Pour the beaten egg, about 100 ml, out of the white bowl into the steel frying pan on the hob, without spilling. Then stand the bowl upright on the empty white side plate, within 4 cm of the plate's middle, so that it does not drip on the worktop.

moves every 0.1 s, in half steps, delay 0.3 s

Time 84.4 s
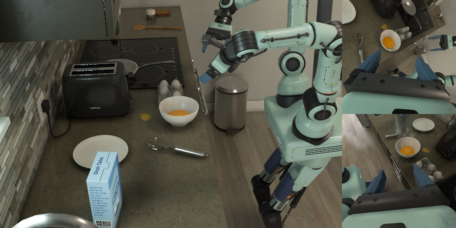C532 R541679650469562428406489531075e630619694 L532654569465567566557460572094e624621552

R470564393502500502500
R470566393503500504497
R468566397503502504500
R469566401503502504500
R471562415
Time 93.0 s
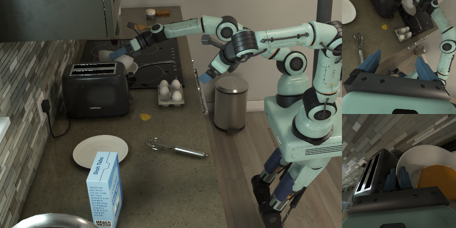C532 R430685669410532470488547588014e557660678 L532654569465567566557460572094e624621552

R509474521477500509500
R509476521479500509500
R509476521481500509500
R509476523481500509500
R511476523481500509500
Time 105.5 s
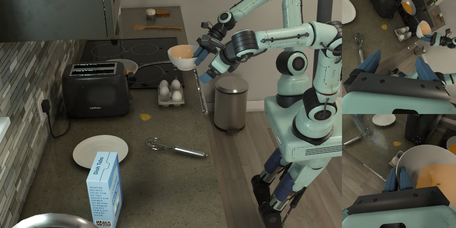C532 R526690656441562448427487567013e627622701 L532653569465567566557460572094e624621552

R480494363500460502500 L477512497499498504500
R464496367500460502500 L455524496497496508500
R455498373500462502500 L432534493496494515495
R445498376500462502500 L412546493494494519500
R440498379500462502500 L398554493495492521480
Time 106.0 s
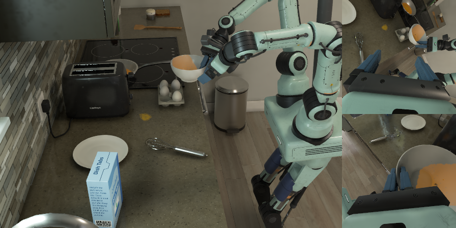C532 R528689628458563434411487544013e612621694 L530655569463566565557461572094e622622552

R439498385501464504500 L390560494495492523500
R442498393501466504500e404538416 L389562498495490525483
R450498410499472504500 L390562504493490525500
R458496427498478502500 L397560512493490523500
R469496452498486502500 L411554516495492521500
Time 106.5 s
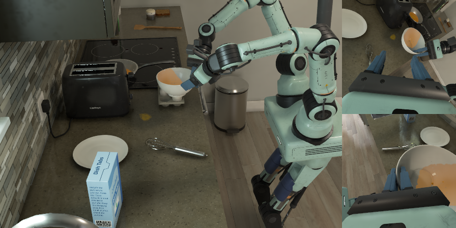C532 R517690602478563425402487517013e589626678 L510665568452563561558471576055e609625552

R480496468500490502500 L428544522496492519500
L450532519498494514500
L468522516
L485512510499498504500
L495504505
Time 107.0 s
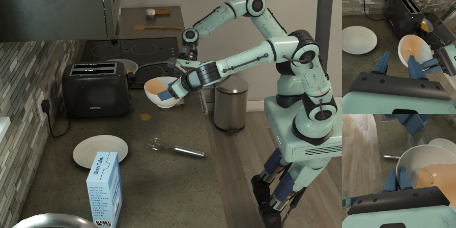C532 R510689589489563423401487503013e579632668 L491677571439557556557483580052e598629553

hold
R500498500
hold
hold
hold
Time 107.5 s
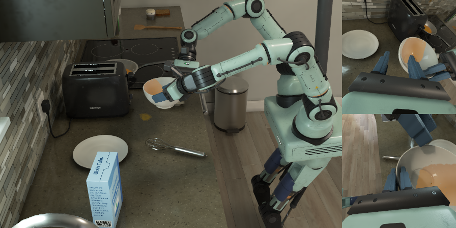C532 R509689589489563423401487503013e579632668 L488679572437556554557485581052e597630554

hold
hold
hold
hold
hold
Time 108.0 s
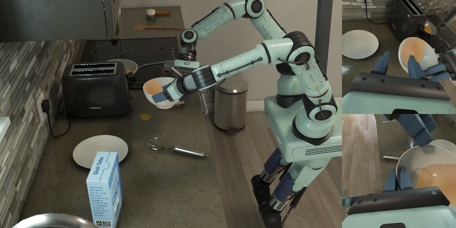C532 R509689589489563423401487503013e579632668 L488679572437556554557485581052e597630554

L493506505
L485514512
L475524521500500502500
L467530528500498502500
L464532533
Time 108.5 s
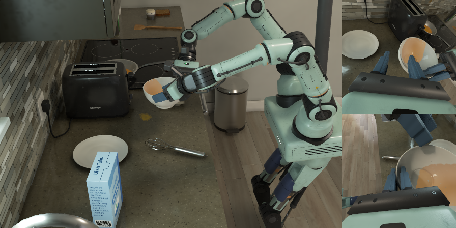C532 R509689589489563423401487503013e579632668 L488679573437556554557485581052e596630554

L464532533
L468528530
L471524524
L480518519
L487512512
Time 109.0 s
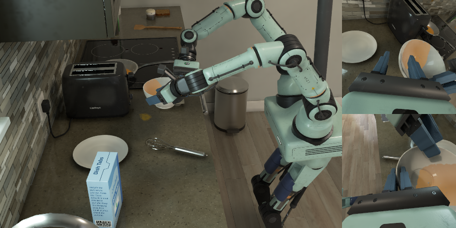C532 R509689589489563423401487503013e579632668 L481686579436555554556486581052e589634556

hold
hold
L498500500
L500500500500500500460
L500500500500500500460
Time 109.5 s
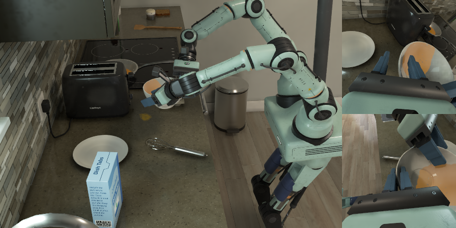C532 R509689589489563423401487503013e579632668 L477689582436555554556486581052e587636557

L500500500500500500466
L499500492
hold
hold
hold
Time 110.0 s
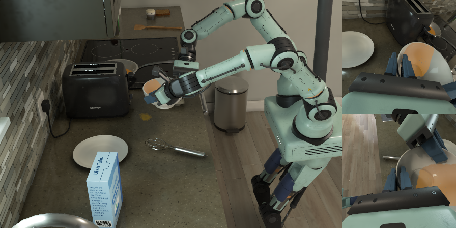C532 R509690588489563423401487503014e579632667 L477689583436555553556486582015e587635557

hold
R501498504496498501531
hold
hold
hold
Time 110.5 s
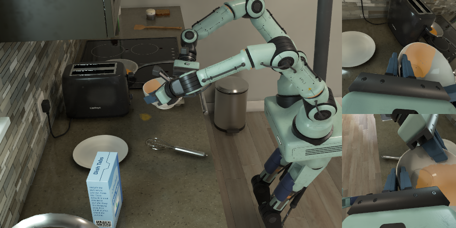C532 R509690588489564424401487503014e580632667 L477689582435555552554487583014e587635557

R501496506
R502486518
R507468539
R512448563
R530430577500500500537
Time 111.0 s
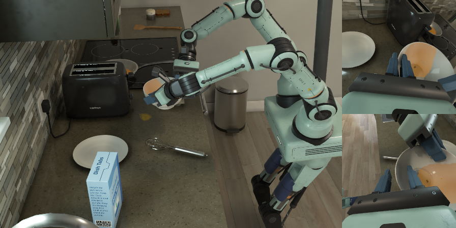C532 R509689589489562423401487503044e580632669 L477689582436555553556486582013e586636557

R551418578
R568418570500500500529
R574424557
R564438544
R546456530
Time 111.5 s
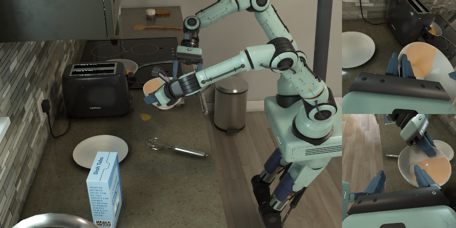C532 R515676602489562422401486503093e591625679 L477689582436555553556486582013e586636557

R529474518
R515488508
hold
hold
R500498500
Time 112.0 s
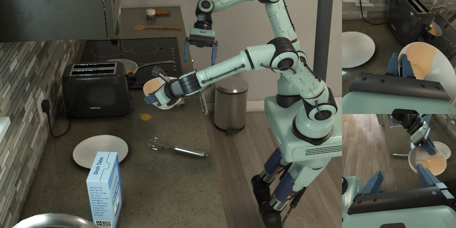C532 R526666610489562422401486503094e601622685 L477689582436555553556486582013e586636557

hold
hold
hold
hold
L502496500
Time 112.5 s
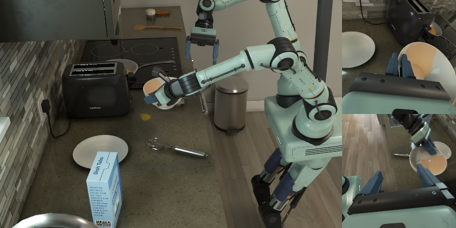C532 R526665610489562423401486503094e601622685 L477689582436555553556486582013e586636557

hold
hold
hold
hold
hold
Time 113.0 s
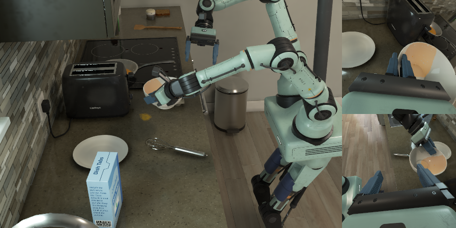C532 R526665610489562423401486503094e601622685 L477689582436555553556486582013e587636557

hold
hold
hold
hold
hold
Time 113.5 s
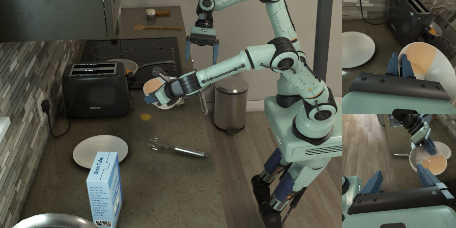C532 R526665610489562423401486503094e601622685 L477689582436555553556486582013e587636557

hold
hold
hold
hold
hold
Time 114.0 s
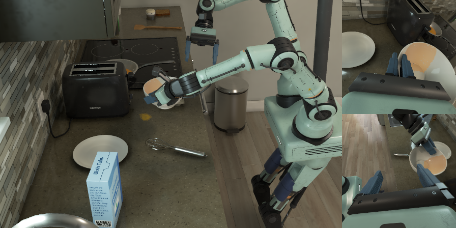C532 R526665610489562423401486503094e601622685 L477689582436555553556486582013e587636557

hold
hold
hold
hold
hold
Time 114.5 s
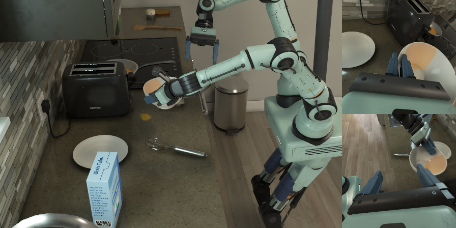C532 R526665610489562423401486503094e601622685 L477689582436555553556486582013e587636557

hold
hold
hold
hold
hold
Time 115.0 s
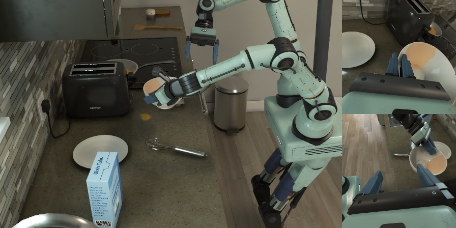C532 R526665610489562423401486503094e601622685 L477689582436555553556486582013e587636557

hold
hold
hold
hold
hold
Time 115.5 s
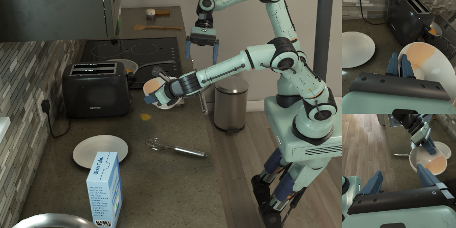C532 R526665610489562423401486503094e601622685 L477689582436555553556486582013e587636557

hold
L493498491500496500500
L483498476500488500500
L465498452498476500500
L451496434496466501500
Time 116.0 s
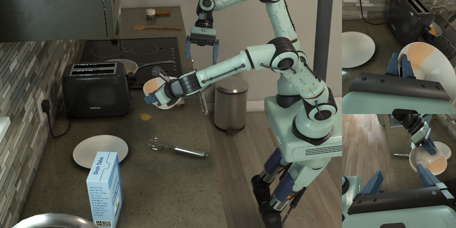C532 R526665610489562423401486503094e601622685 L477689582436555553556486582013e587636557

L441496419494458501500
L436496414496454501500
L436500412498452500500
L436504412500452500500
L436508412500452500500
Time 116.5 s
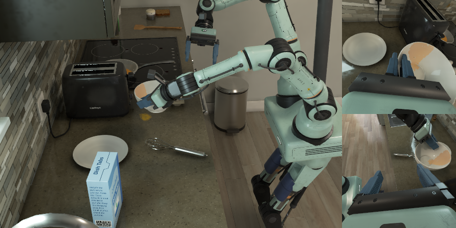C532 R526665610489562423401486503094e601622685 L468688570426556537538490592013e583638559

L438510413500452500500
L441516417500450500500
L445522420502450500500
L448532424502450500500
L451540432500454500500
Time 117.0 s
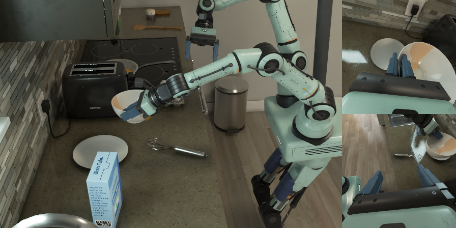C532 R526665610489562423401486503094e601622685 L455690551418557509504491600013e573645566

L461542451500462500500
L474540467500470502500
L485536476502476502500
L489534481502480500500
L484536486500486500500
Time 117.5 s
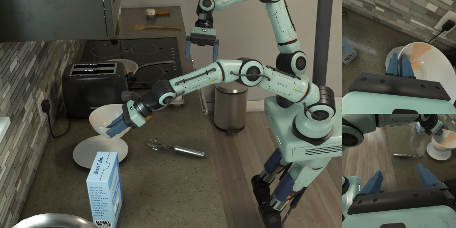C532 R526665610489562423401486503094e601622685 L444698537420557481472491596013e561662573

L479544491500492502500e468590520
L479548497500496502500e475588507
L484550498e482578500
L488542502e490556497
L494536499
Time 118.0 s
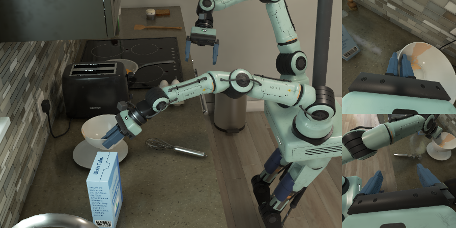C532 R526665610489562423401486503094e601622685 L441707533423557472460491591013e555678577

L496522501
L500514498
hold
L502504500
hold
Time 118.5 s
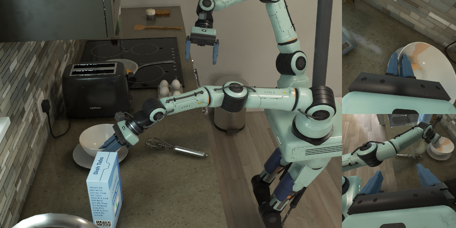C532 R526665610489562423401486503094e601622685 L439715533423556472460491591013e554685577

hold
hold
hold
L500506500
hold
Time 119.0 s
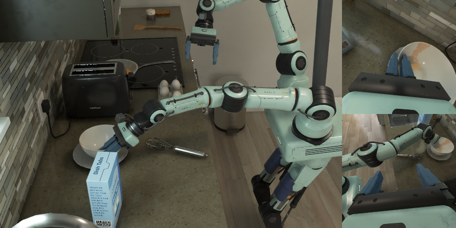C532 R526665610489562423401486503094e601622685 L439715533422556472460491591013e554685578

hold
hold
hold
hold
hold
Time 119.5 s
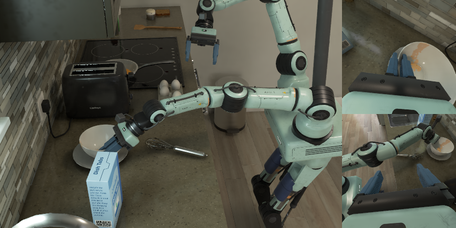C532 R526665610489562423401486503094e601622685 L439715533422556472460491591013e554685577

hold
hold
hold
L500506500
hold
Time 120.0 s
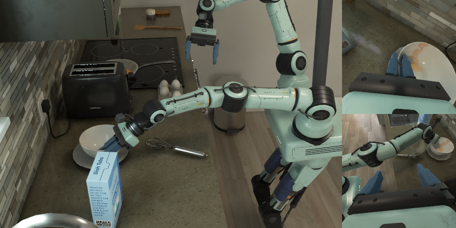C532 R526665610489562423401486503094e601622685 L439715533422556472460490591013e554685577

hold
hold
hold
hold
L500500500500500500500
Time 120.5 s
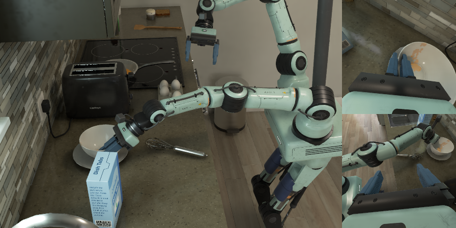C532 R526665610489562422401486503094e601622685 L439715533422556472460490591013e554685577

hold
hold
hold
L500502500500500500532
hold
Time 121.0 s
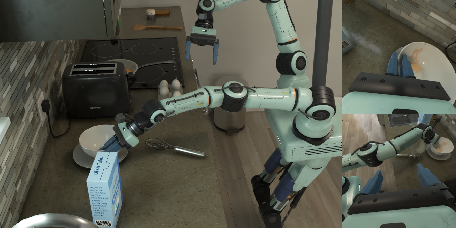C532 R526665610489562423401486503094e601622685 L439715533422556472460491591013e554685578

hold
hold
hold
L506496501
L517490506
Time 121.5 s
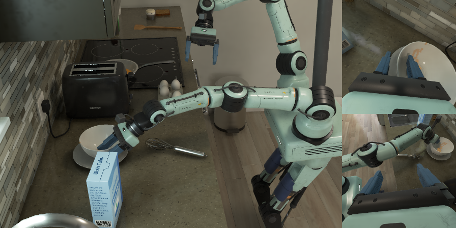C532 R526665610489562423401486503094e601622685 L439715533422556472460491591045e554685578

L536476513
L557460523500500498521
L574446527
L585442529502500498540e540410592
L590440529502500498528e547412583
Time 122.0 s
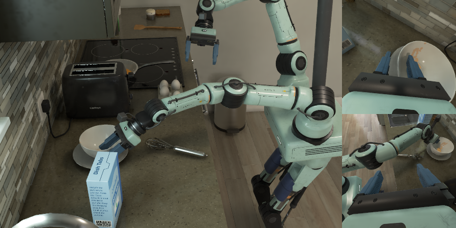C532 R526665610489562423401486503094e601622685 L442713534422556472460491591045e555679587

L590440527e552418574
L586442525e554424561
L577446520500500500500e551436550
L563456516
L544468510
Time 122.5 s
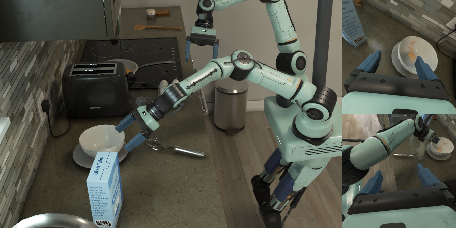C532 R526665610489562423401486503094e601622685 L460701540422557472460490591094e565660604

L525482507
L510492503
hold
hold
hold
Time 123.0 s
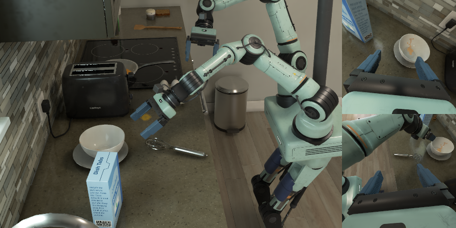C532 R526665610489562422401486503094e601622685 L471693543422556472460490591094e571653610

hold
hold
L498498500
L498496500
hold
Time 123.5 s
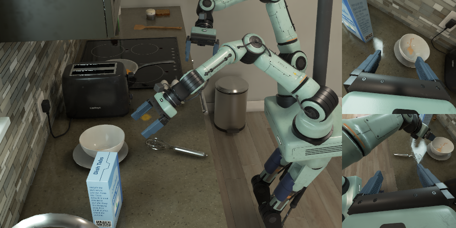C532 R526665610489562423401486503094e601622685 L471693543422557472460491591094e571653610

hold
hold
hold
hold
hold
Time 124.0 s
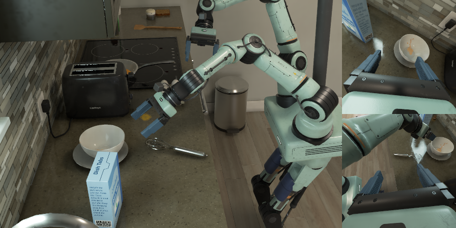C532 R526665610489562423401486503094e601622685 L471693543422557472460491591094e571653609

hold
hold
hold
hold
hold
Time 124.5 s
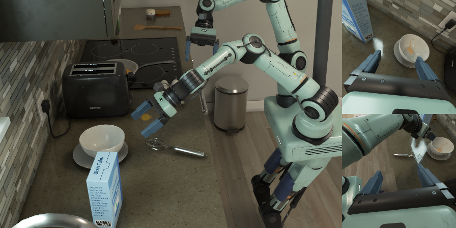C532 R526665610489562423401486503094e601622685 L471692543422557472460491591094e571653609

hold
hold
hold
hold
hold
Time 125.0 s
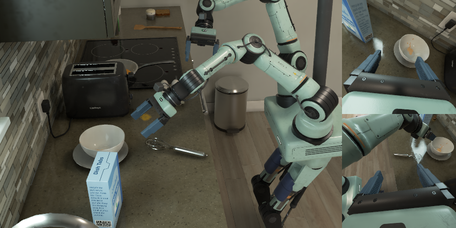C532 R526665610489562423401486503094e601622685 L471692543422557472460491591094e571653609

hold
hold
hold
hold
hold
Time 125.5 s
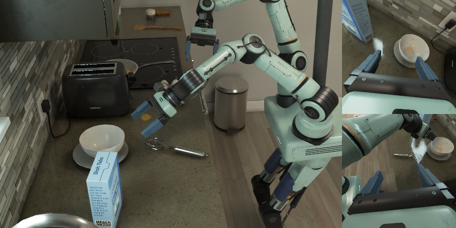C532 R526665610489562423401486503094e601622685 L471692543422557472460491591094e571653609

done
